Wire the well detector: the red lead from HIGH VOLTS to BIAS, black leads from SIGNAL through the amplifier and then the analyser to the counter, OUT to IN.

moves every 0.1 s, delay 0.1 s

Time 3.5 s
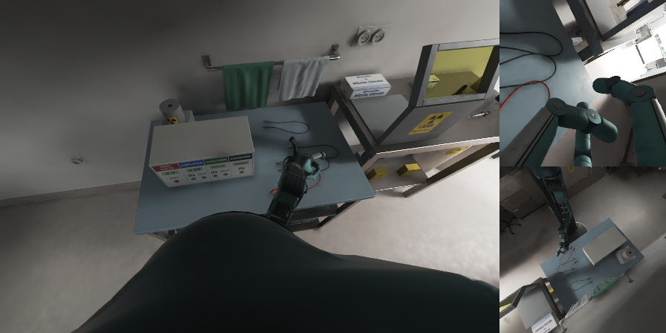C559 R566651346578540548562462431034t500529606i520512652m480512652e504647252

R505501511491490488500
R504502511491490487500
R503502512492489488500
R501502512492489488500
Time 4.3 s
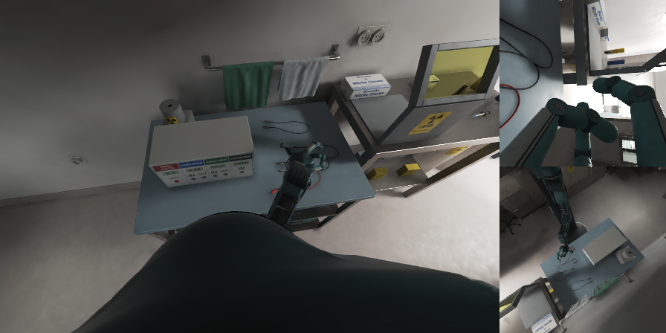C559 R568652357571525565557425466034t500529606i520512652m480512652e508646258

R498505512492488489500
R497505512492487490500
R496506512492487490500
R495507511492487490500
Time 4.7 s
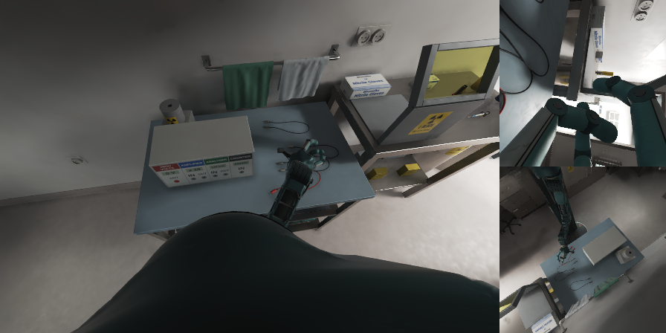C559 R567654363562522575548414486034t500529606i520512652m480512652e510645261

R495507511492487490500
R495508510492486491500
R494508509492486491500
R493508509492486491500
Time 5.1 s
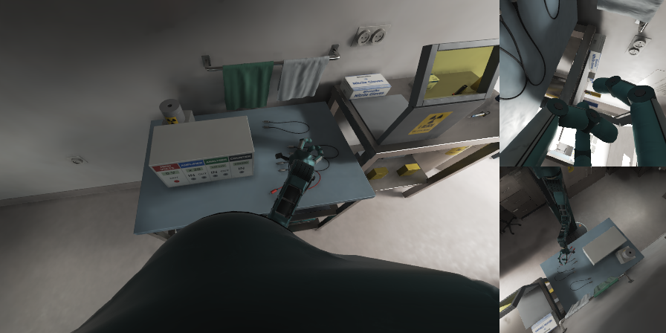C559 R564658367548523584535407506034t500529606i520512652m480512652e511645264

R492509509492486492500
R492509508493486492500
R492509507493485492500
R491510505493485492500
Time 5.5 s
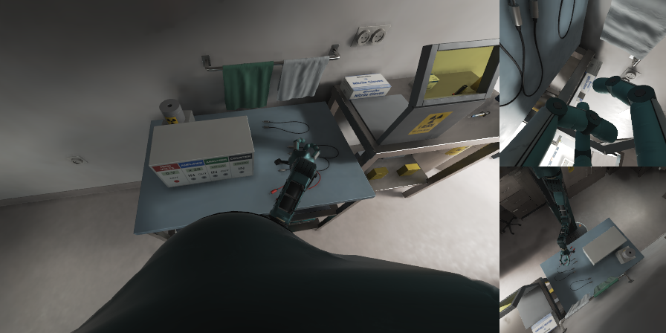C559 R560662371533528590520404522034t500529606i520512652m480512652e513643267

R491511505493485493500
R491511504493485493500
R490511503493484493500
R490511502493484493500
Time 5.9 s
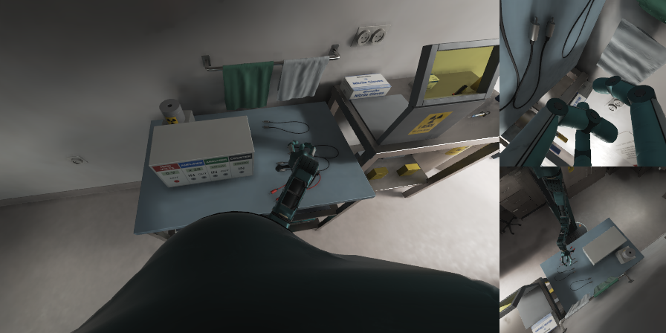C559 R555667373515535593502406535034t500529606i520512652m480512652e515642270

R490511501493484494500
R490511500493484494500
R490511499494484494500
R489511497494484495500
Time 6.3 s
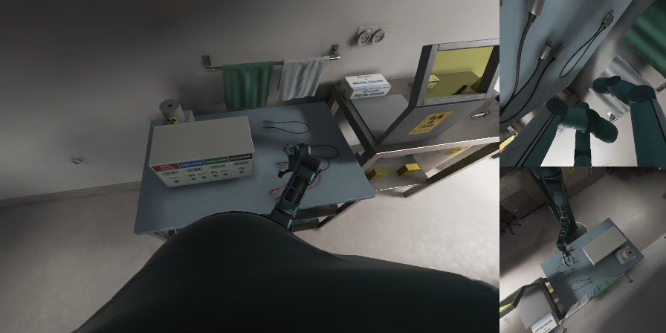C559 R550672374496543590483411542034t500529606i520512652m480512652e517641273

R489511496494484495500
R490511495494483495500
R491510494494483496500
R491509493494483496500
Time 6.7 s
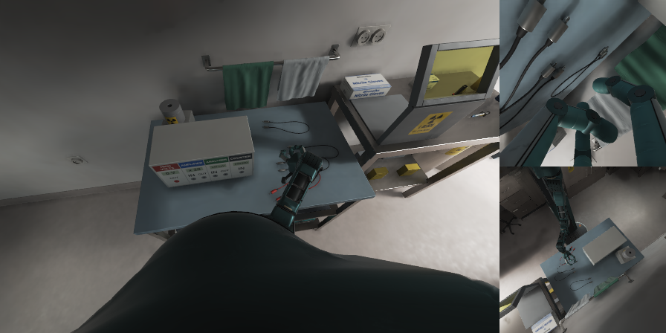C559 R545678371475553581463417543034t500529606i520512652m480512652e519639275

R491510492494483496500
R491509491494483496500
R491509490495483497500
R492508489495483498500
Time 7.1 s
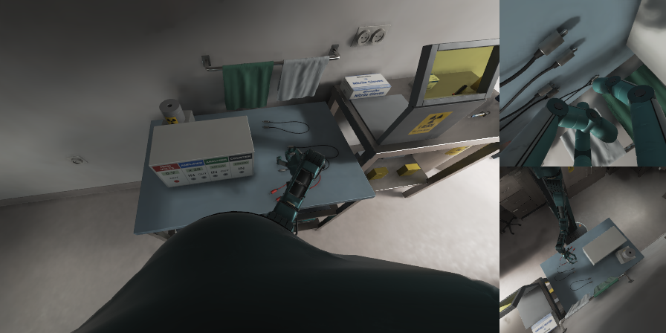C559 R540683367459561567448424538034t500529606i520512652m480512652e521638278

R493507488495482498500
R493507487495482498500
R493507487495483498500
R495504490496487498500
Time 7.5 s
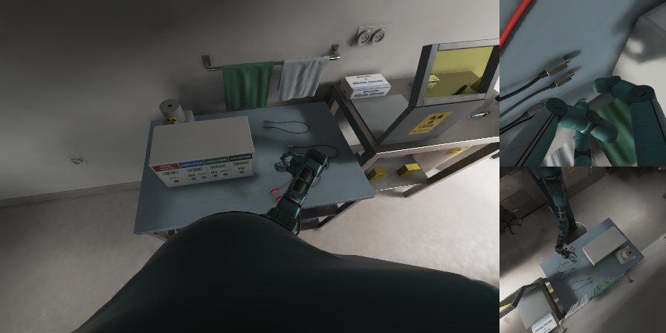C559 R537686361446567552438427529034t500529606i520512652m480512652e522636281

hold
R500500499500499500500
R500500500
hold
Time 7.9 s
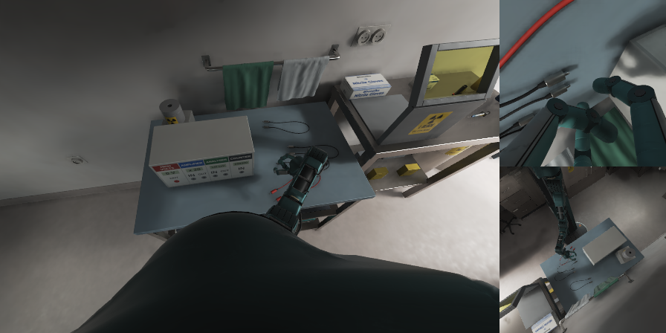C559 R536686359443568546435429525034t500529606i520512652m480512652e523636281

R499502496499495500500
R497504490497488499500
R496504486496484499500
R496503484496482500500
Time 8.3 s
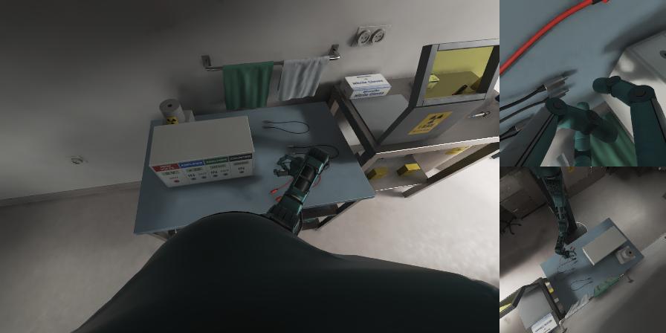C559 R535687356439570537431430519034t500529606i520512652m480512652e524635282

R497502483496482500500
R498502483496482500500
R499502483496482501500
R500501483496482501500
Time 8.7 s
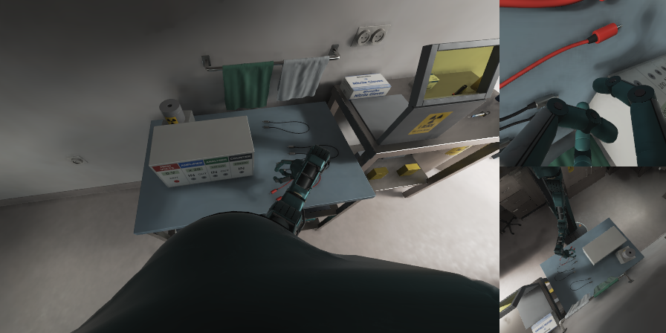C559 R534689348431571514428430504034t500529606i520512652m480512652e526632285

R501500482497482501500
R502499482497482502500
R503498482497482502500
R503498483497482502500
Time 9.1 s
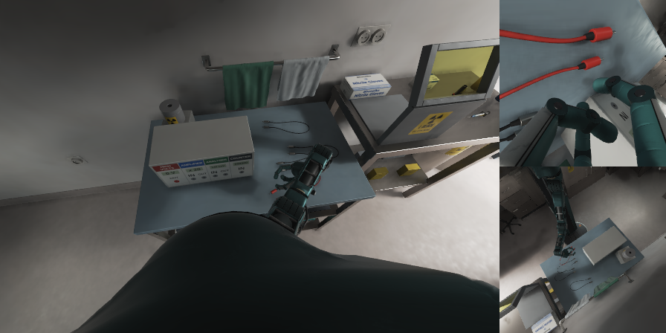C559 R534689339429570491431428488034t500529606i520512652m480512652e528630287

R504498483497482502500
R505497483498482503500
R506497484498483503500
R505496486498485503500
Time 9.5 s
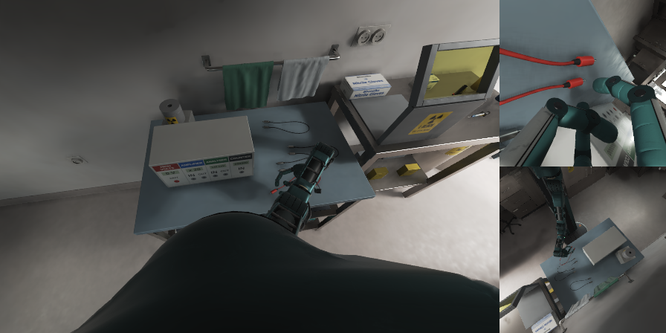C559 R537687331432567470439425472034t500529606i520512652m480512652e530628289

R504497491499490502500
R502499496499495501500
R500500499
R499500500500500500500
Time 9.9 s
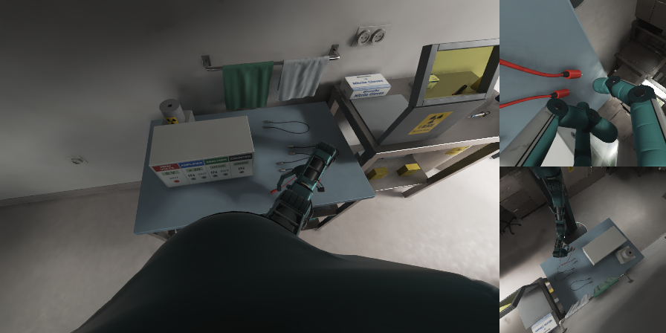C559 R538686327435564460445423466034t500529606i520512652m480512652e530627290

hold
hold
R497507498
R493517496
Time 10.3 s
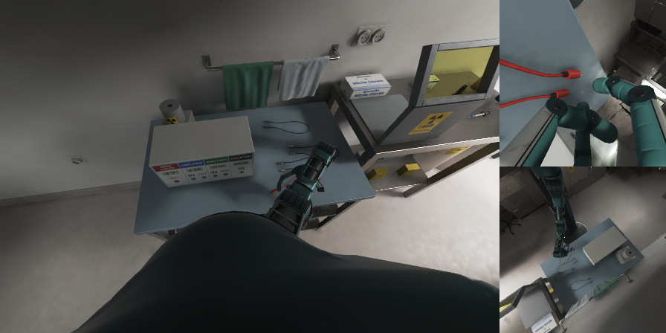C559 R538688327435564460445423466034t500529606i520512652m480512652e530628290

R492521496500501500500
R496518498
R500513499
R501510500
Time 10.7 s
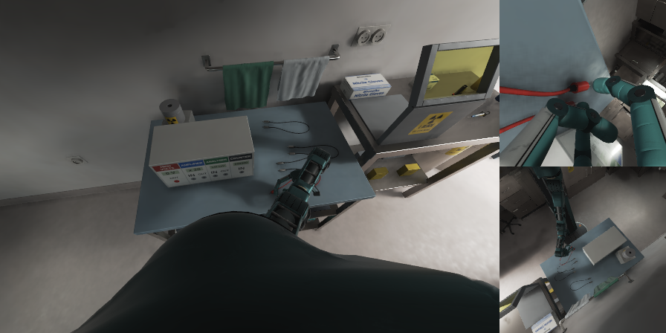C559 R536695326434564460445423467034t500529606i520512652m480512652e529628289

R500507500
R500504500
R500502500
Rt500500501
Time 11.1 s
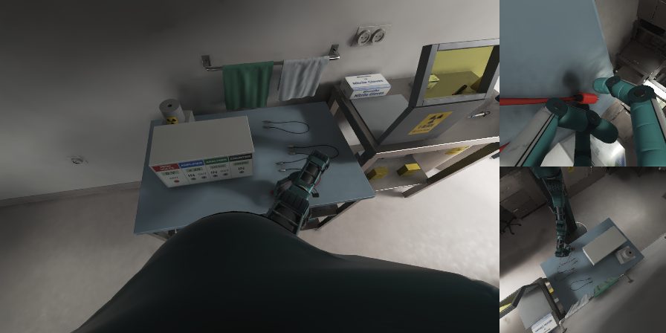C559 R536697326434564461445423467034t500529606i520512652m480512652e530628290

hold
hold
Ri491495501m509495501
Ri482489490m518489490
Ri482489490m518489490
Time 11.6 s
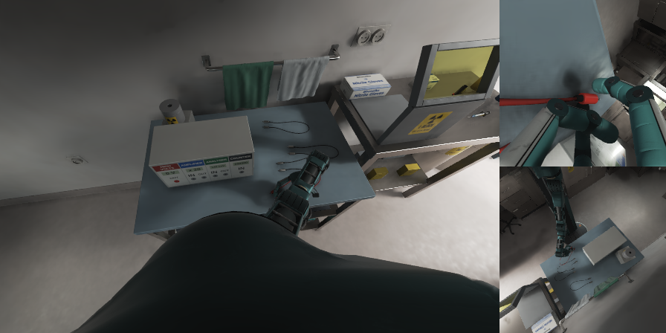C559 R536697326434564461445423467027t500530606i515509653m484509653e530628290

Ri486492492m514492492
Ri489493495m510493495
Ri489493495m510493495
Ri489493495m510493495
Ri489493495m510493495
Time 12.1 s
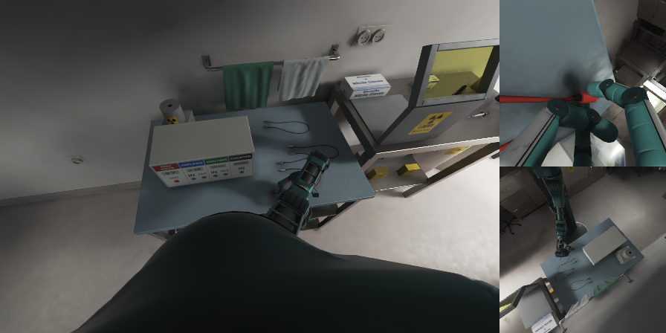C559 R536697326434564461445423467023t500529607i512507650m487507651e530628290

Rt500500499i490493495m510493495
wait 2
R500498500
R500493500
R500488500
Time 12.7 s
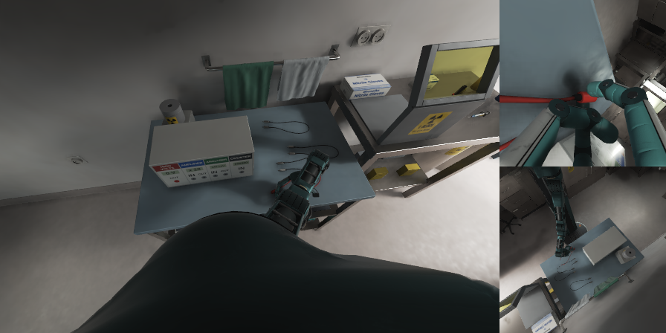C559 R536696326434564461445423467023t500529606i512507651m487508651e529628289

R500485500t500500501
R500485500
R500487500
R500491500
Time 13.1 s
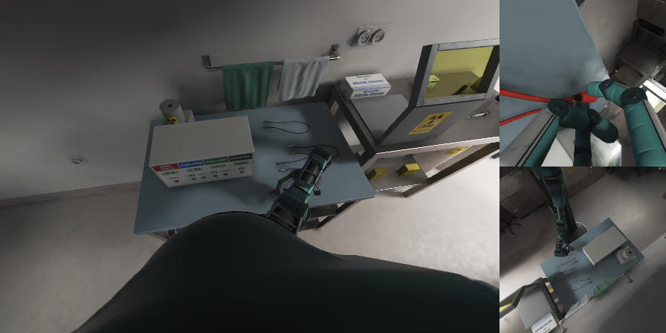C559 R536690326434565461445424467023t500529607i512507651m487508651e528630288

R500494500t500500499
R500497500
hold
R499499500
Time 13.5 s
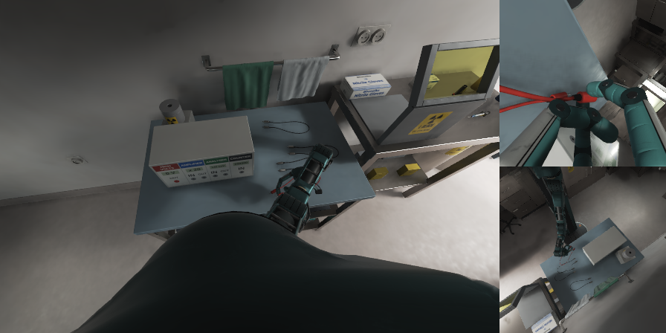C559 R536688326434564461445423467023t500529606i512507651m487508651e528630288

hold
R500500500
Rt500500501i490494498m511494498
Ri482490488m518490488
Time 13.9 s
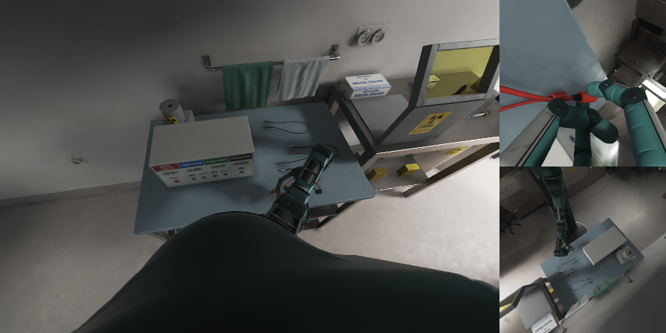C559 R536688326434564461445423467023t500529606i512507651m487508651e528630288

hold
hold
Rt500500498
Ri484491489
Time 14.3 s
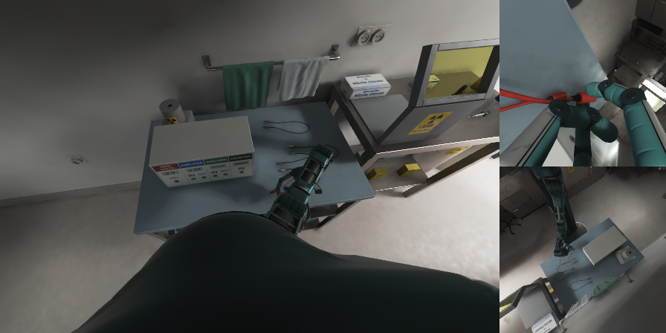C559 R536688326434564461445423467022t500529607i511506650m487508651e528630288

hold
hold
hold
hold
R500501500
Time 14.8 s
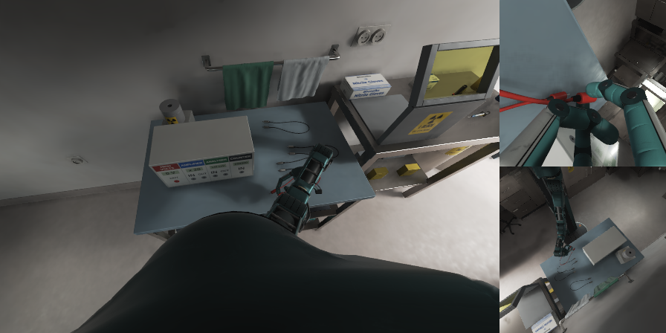C559 R536688326434564461445423467022t500529605i511507650m487507651e528630288

Re500495501
Re501489501
Re501484502
Re502481503
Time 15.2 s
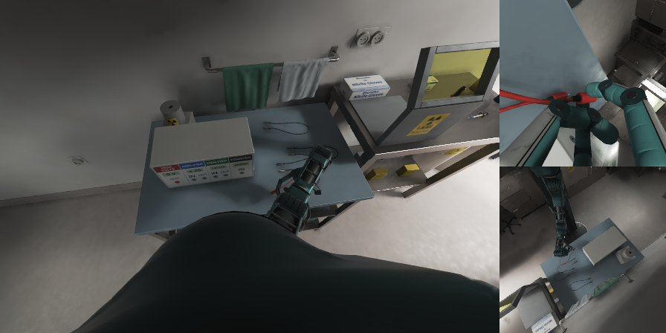C559 R536692326434564460445423467022t500529605i511507650m487507651e529629288

Re502479504
Re503478505
R500500500e503480505
Re502484504
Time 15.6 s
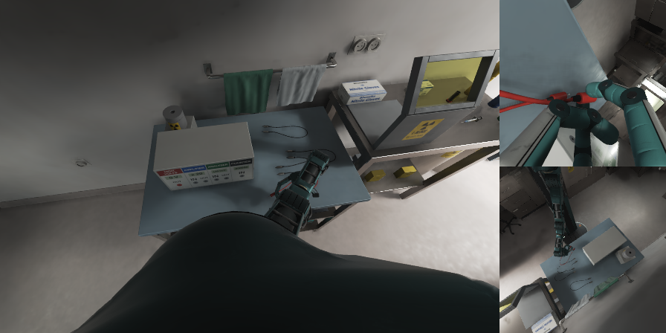C559 R536699326434564460445423467022t500529605i511507650m487507651e530627291

R500499500e501490502
hold
R500500500
hold
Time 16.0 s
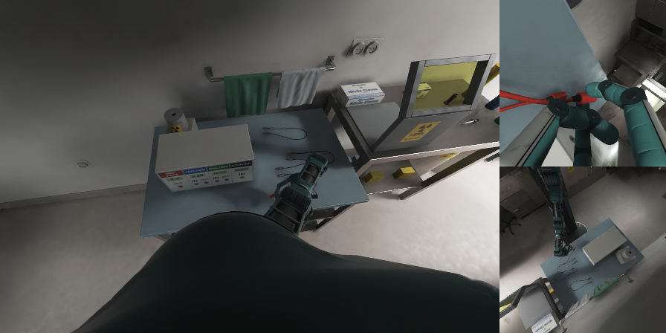C559 R536701326434564461445423467022t500529605i511507650m487507651e531626291

hold
hold
R483502507501502493500
R465503513502504487500
R453502511503507486500
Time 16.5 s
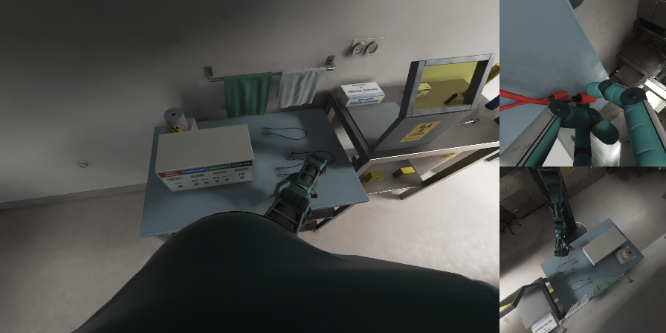C559 R531702328438569463439428467022t500529605i511507650m487507651e522632287

R448500507504509488500
R446499503505510492500
R448498500506511495500
R449497496505512497500
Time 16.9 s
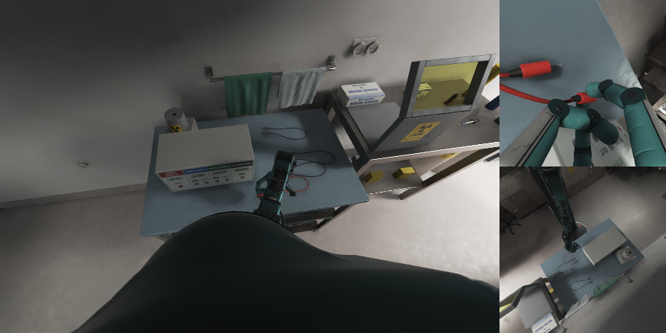C559 R509702331446581476424441472022t500529605i511507650m487507651e508642275

R448497494505512499500
R447496492505512502500
R448495490504512503500
R449495488503512504500
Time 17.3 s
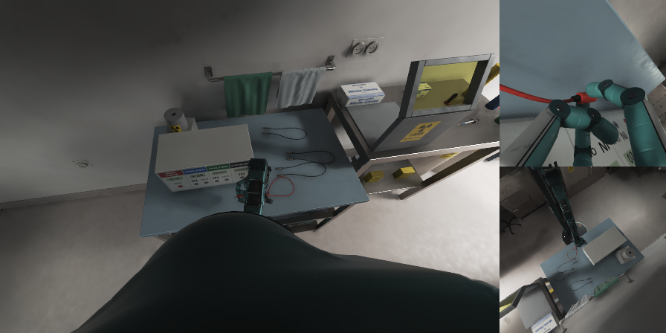C559 R486700328444583492419444482022t500529605i511507650m487507651e500646262

R450495488502512505500
R450495488501512506500
R450495487501512507500
R449495489500511508500
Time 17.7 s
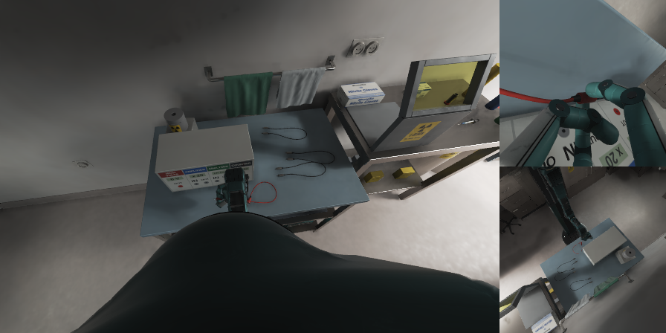C559 R463698323438579505421439495022t500529605i511507650m487507651e497647253

R449495491498510508500
R449494493497508507500
R448493496498506507500
R448492500498504506500
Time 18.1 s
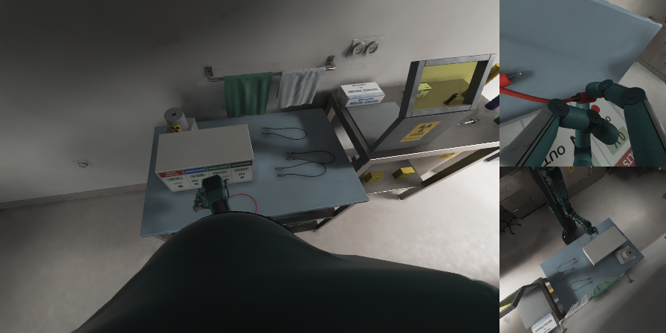C559 R440696318432572512428431507022t500529605i511507650m487507651e494647254

R449491502498503506500
R450488505499501506500
R453485506499500505500
R464481502499504503500
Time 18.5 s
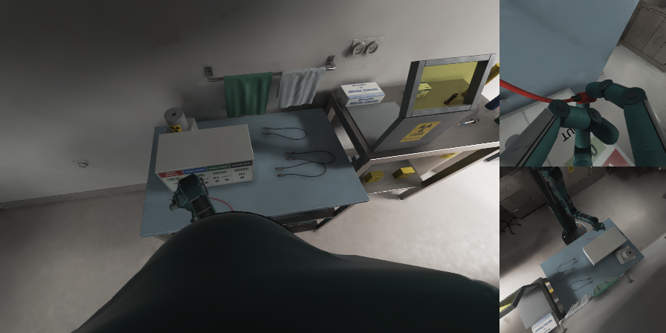C559 R418691319426566513434425511022t500529605i511507650m487507651e486645262

R479480498499509502500
R496482495498514501500
R508485492497517500500
R513489492497518499500
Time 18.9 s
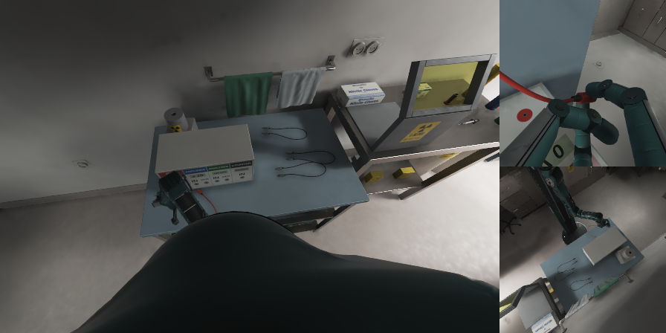C559 R411683318428566523439425524022t500529605i511507650m487507651e485645260

R512491493498518499500
R511494495498518499500
R510498497497518498500
R509501499497518498500
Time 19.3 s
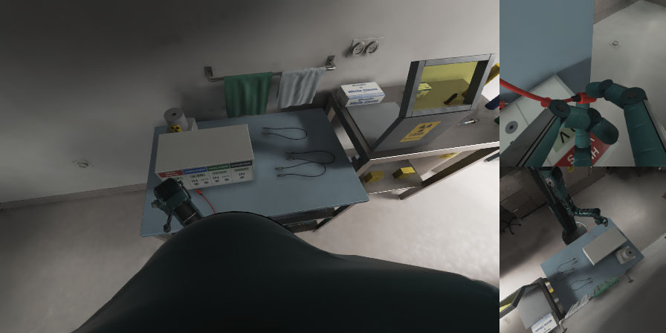C559 R416680316438568540447427543022t500529605i511507650m487507651e487646256

R507502501498518498500
R506504503498518498500
R505507505498518498500
R504509506498518497500
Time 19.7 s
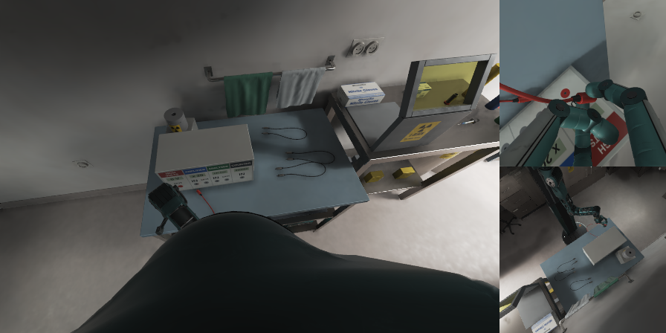C559 R420681317453571552458430558022t500529605i511507650m487507651e486646255

R503510508498518497500
R502510510499518497500
R503511511499518497500
R503511512499518497500
